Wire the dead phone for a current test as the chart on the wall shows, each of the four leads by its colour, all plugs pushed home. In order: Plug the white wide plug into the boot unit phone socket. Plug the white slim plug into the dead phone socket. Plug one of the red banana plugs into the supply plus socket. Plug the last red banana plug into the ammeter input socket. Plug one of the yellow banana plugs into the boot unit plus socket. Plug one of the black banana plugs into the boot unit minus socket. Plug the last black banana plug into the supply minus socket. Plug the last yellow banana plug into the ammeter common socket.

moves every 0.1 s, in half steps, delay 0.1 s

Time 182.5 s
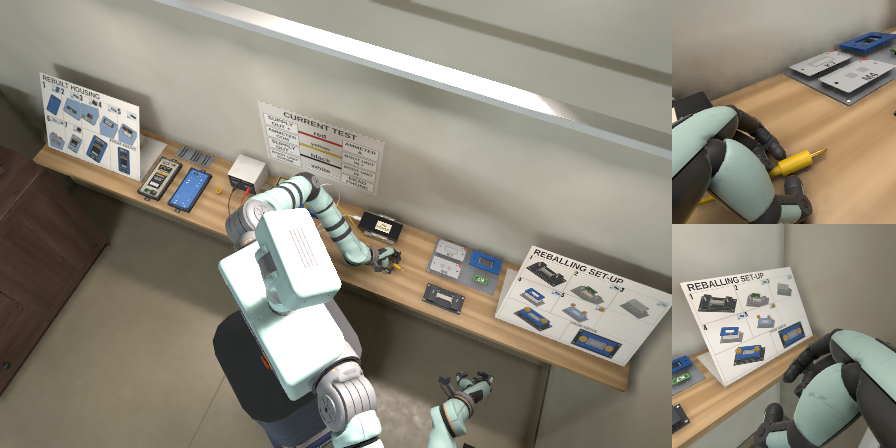C562 R595836316502572569600495503014t514521590i514558592m506536563e540790220 L558903419548581466442500419011t515477590i514444591m505463562e481818447

L498502500498500500500t499501500
hold
Li500499501
Lt499501501
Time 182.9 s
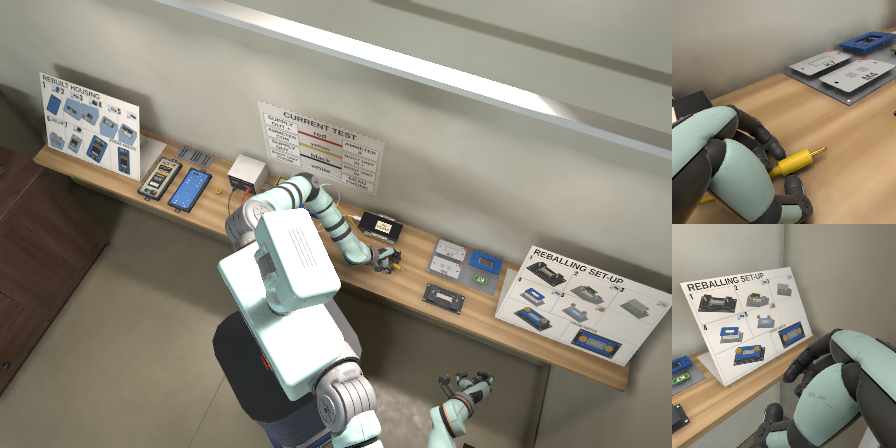C562 R595836316502572569600495503014t514521590i514558592m506536563e540790220 L558903419548581466442500419011t515477590i514444591m505463562e481818447

Lm500500501
hold
hold
hold
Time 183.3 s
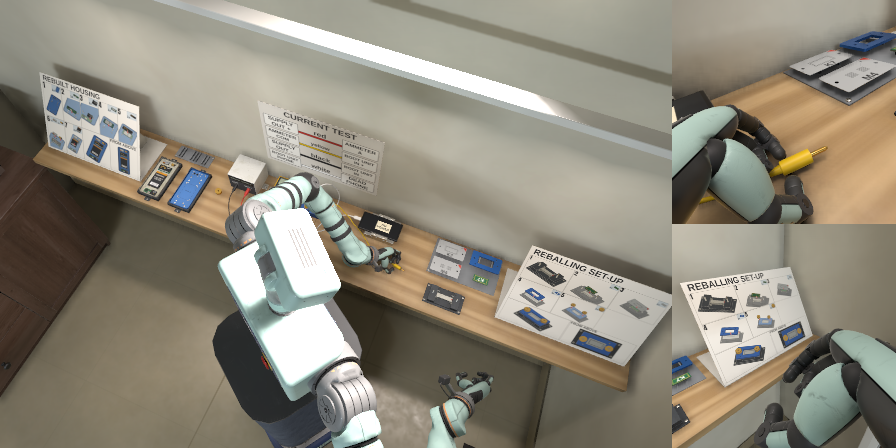C562 R595836316502572569600495503014t514521590i514558592m506536563e540790220 L558903419548581466442500419011t515477590i515444591m505463562e481818447

Lt498502501
Lt498501501i499500501
Lt499496501i500504501
Lt500496500
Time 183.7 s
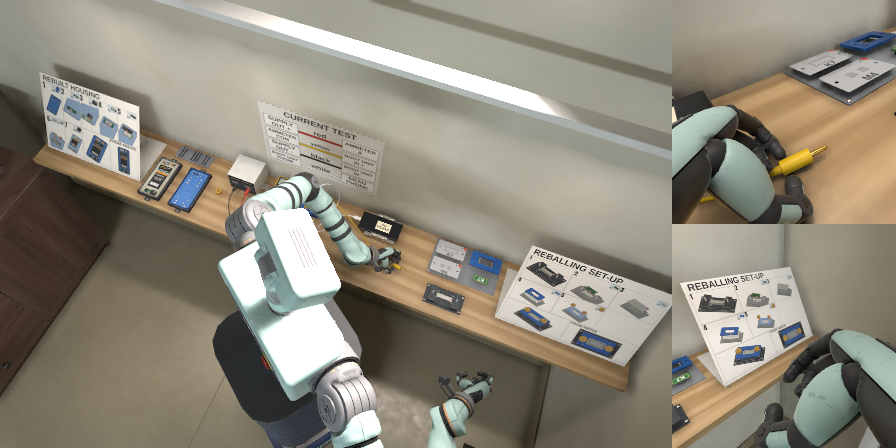C562 R595836316502572569600495503014t514521590i514558592m506536563e540790220 L558903419548581466442500419011t515477590i515444591m505463563e481818447

Li501505500
Lt500497500i501505500
Li500505500
Lt499503500i500505500
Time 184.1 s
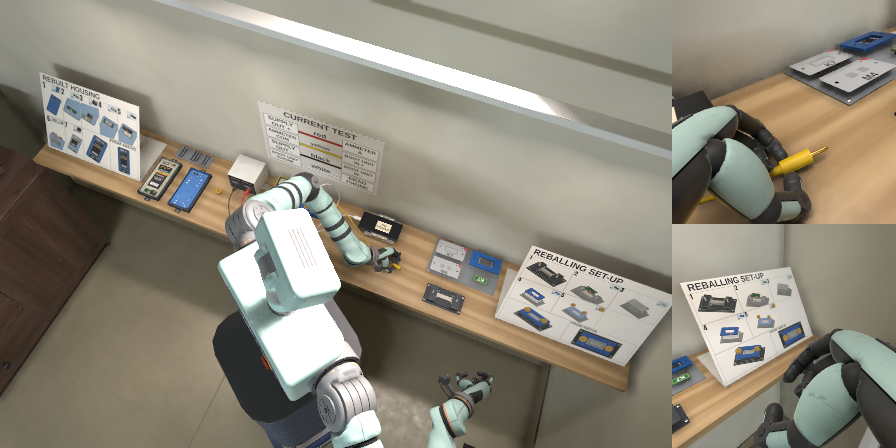C562 R595836316502572569600495503014t514521590i514558592m506536563e540790220 L558903419548581466442500419005t515474590i515449591m505463563e481818447

Lt499502500i499500500
Lt499499499i500502499m500500499
Lt500495498i501504498m500500497
Lt500494498i501505498
